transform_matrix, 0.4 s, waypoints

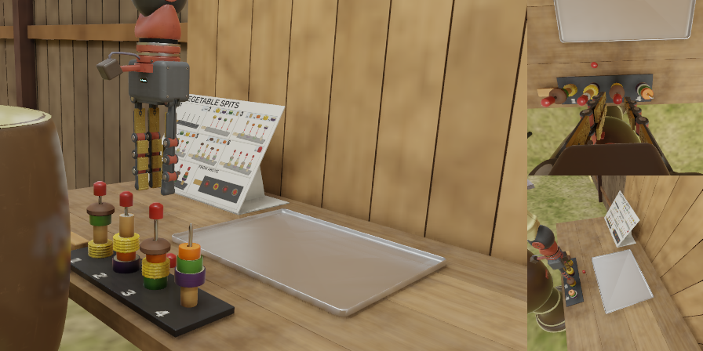R 335 -70 187, 1 0 -100, 0 -100 0, 37. Base. Camera -137 -728 372, 72 66 -21, 69 -73 5
matrix: 1.000 -0.004 0.006 0.335 -0.004 -1.000 -0.003 -0.070 0.006 0.003 -1.000 0.187; gripper: 0.037
base: 0.000 0.000 0.000

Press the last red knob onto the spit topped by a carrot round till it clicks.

matrix: 0.988 -0.155 0.001 0.389 -0.155 -0.988 -0.005 -0.023 0.002 0.005 -1.000 0.172
